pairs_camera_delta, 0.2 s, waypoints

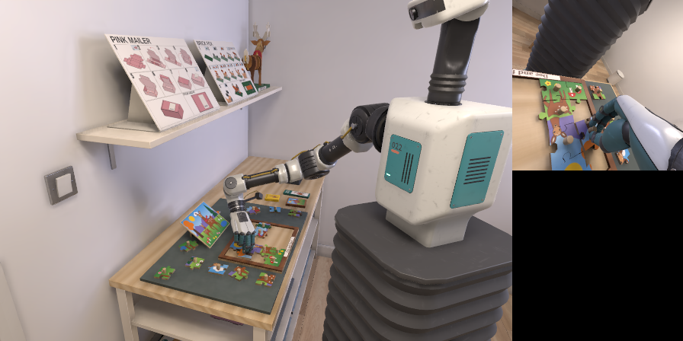R -38 289 1174, -5 97 24, 43 24 -87, 2, tips 15 37 124, 25 56 126, 7 53 126, -10 42 59, -21 40 54. Base. Camera 742, 1 -93 -36

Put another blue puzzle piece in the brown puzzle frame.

position x=+0 y=+1 z=+1 rotation rx=+2.2 ry=+0.8 rz=-0.7 grip=-2 thumb thumb_x=+1 thumb_y=+7 thumb_z=-2 index index_x=-1 index_y=-6 index_z=-2 middle middle_x=+0 middle_y=-1 middle_z=-1 ring ring_x=+0 ring_y=-1 ring_z=+1 little little_x=+0 little_y=+0 little_z=+0 | base forward=+0 left=+0 turn_left=+0.0
